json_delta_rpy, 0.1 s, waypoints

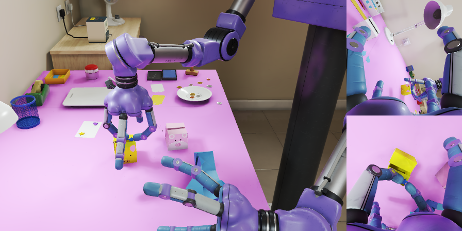R 681 -233 825, 0 0 -100, -65 76 0, 12, tips 0 -16 162, 121 0 174, 0 16 162, -132 0 169. L 853 106 900, 62 -78 0, 32 26 91, 195, tips 0 110 179, 110 0 179, 0 -110 179, -110 0 179. Camera 1132 450 1359, -59 -65 -49, -74 67 0

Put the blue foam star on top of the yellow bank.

{"right": {"position": {"x": -0.2, "y": -0.3, "z": -6.0}, "rotation": {"roll": 0.1, "pitch": 0.0, "yaw": -0.2}, "grip": 0.00, "thumb": {"thumb_x": 0.0, "thumb_y": 1.7, "thumb_z": -1.6}, "index": {"index_x": 0.1, "index_y": 0.0, "index_z": -0.1}, "middle": {"middle_x": 0.0, "middle_y": -3.7, "middle_z": -2.8}, "ring": {"ring_x": 0.2, "ring_y": 0.1, "ring_z": 0.2}}, "left": {"position": {"x": -0.7, "y": -0.2, "z": 0.2}, "rotation": {"roll": -0.3, "pitch": -0.2, "yaw": -0.2}, "thumb": {"thumb_x": 0.0, "thumb_y": -0.1, "thumb_z": 0.0}, "middle": {"middle_x": -0.1, "middle_y": 0.1, "middle_z": 0.0}}}
